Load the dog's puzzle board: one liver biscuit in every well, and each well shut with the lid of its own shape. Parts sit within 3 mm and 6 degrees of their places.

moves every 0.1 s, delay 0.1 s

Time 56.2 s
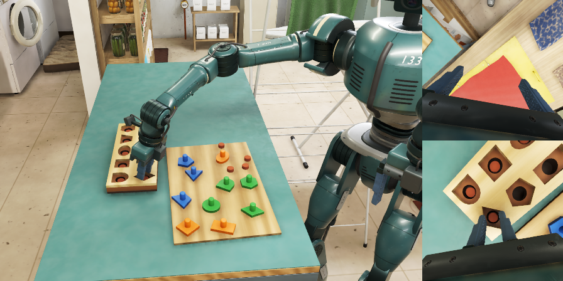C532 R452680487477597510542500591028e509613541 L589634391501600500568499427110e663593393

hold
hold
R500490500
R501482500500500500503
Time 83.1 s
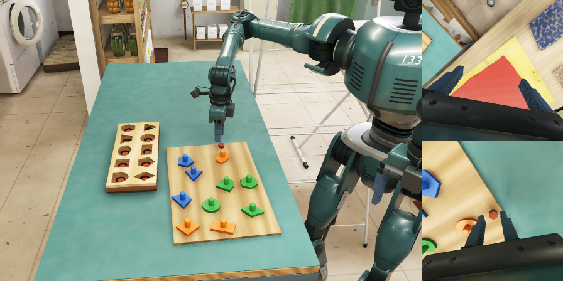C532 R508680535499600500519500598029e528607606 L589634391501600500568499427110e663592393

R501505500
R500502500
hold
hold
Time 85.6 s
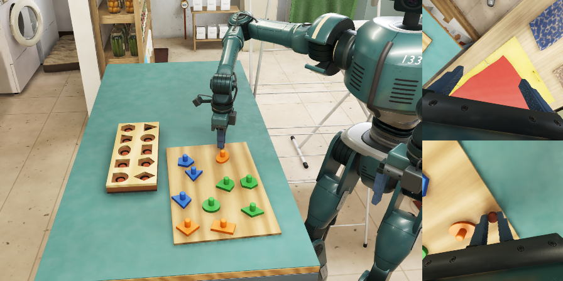C532 R509686535501600500519500598019e527607604 L589634391501600500568499427110e663592393

hold
R499489500
R496478501
R484474506
R469477510499501500500
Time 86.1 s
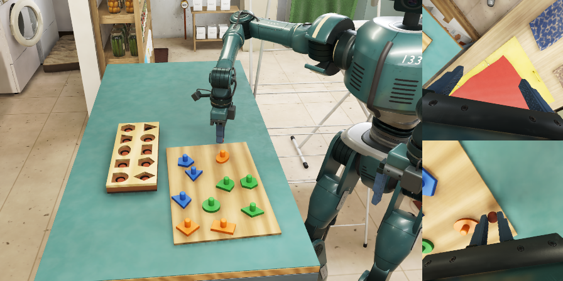C532 R508679535500600500518500598019e528607605 L589634391501600500568499427110e663592393

R455485515499502500500
R447493518500502500500
R445498518
R443500519501502500500
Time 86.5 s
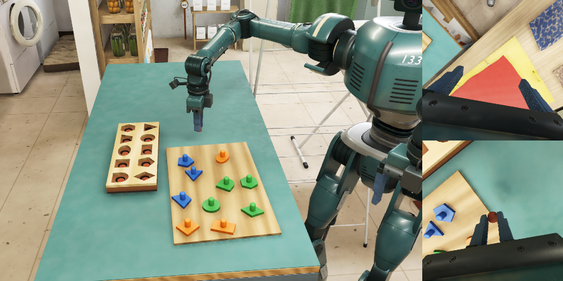C532 R487674542501600499521501598019e528606606 L589634391501600500568499427110e663592393

R444501519e486500483
R443501519500502501500e483499479
R447501517
R453501515500501501500
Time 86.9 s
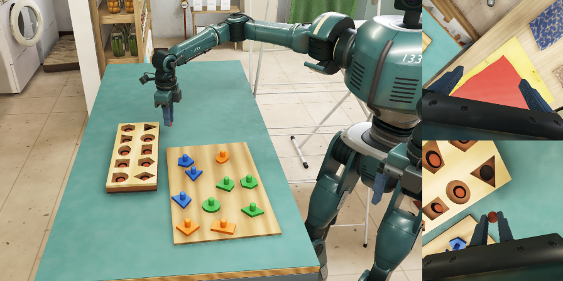C532 R462674551501600499524501597019e522606598 L589634391501600500568499427110e663592393

R462503512
R471505509501501501500
R483507505
R492507502
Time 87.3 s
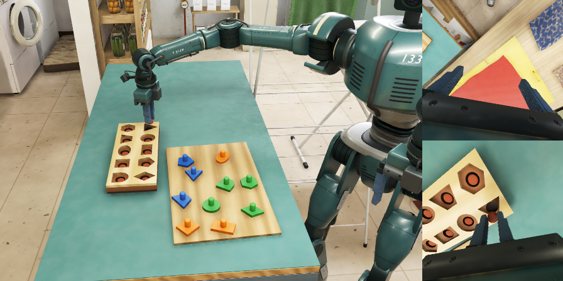C532 R447675556500600500525500597019e515608587 L589634391501600500568499427110e663592393

R497505501
hold
hold
hold
R500503500
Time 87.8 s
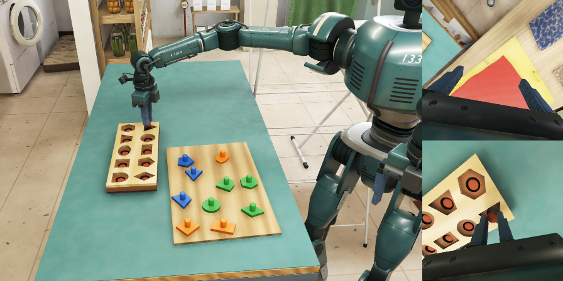C532 R446677556500600500525500597019e514609584 L589634391501600500568499427110e663592393

R501507500
R501508499
R500507500
R500505500
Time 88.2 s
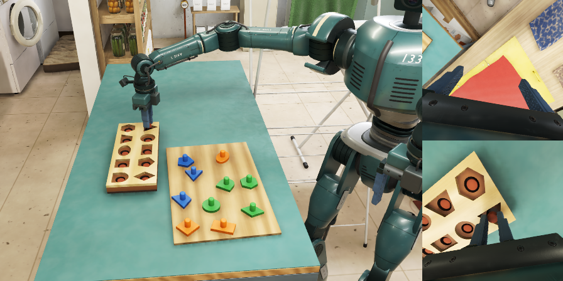C532 R446680556500600500525500597019e514610584 L589634391501600500568499427110e663592393

R500504500500500500510
R500502499500500500508
hold
R500500500
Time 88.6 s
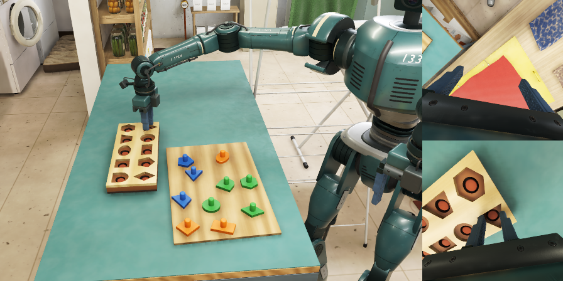C532 R446681556500600500525500597027e514610584 L589634391501600500568499427110e663592393

hold
hold
R500491500
R501483499500500500503
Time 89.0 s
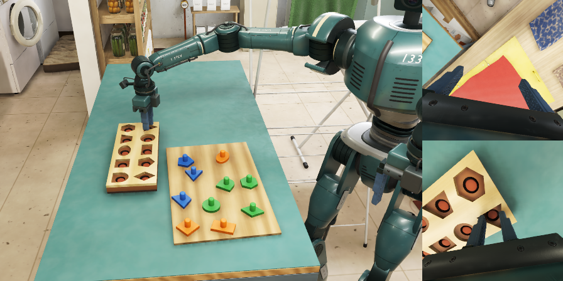C532 R446681556500600500525500597027e514610584 L589634391501600500568499427110e663592393

R507486491500496502500
R516495482501491503500
R524499473501486505500
R529499467500483506500
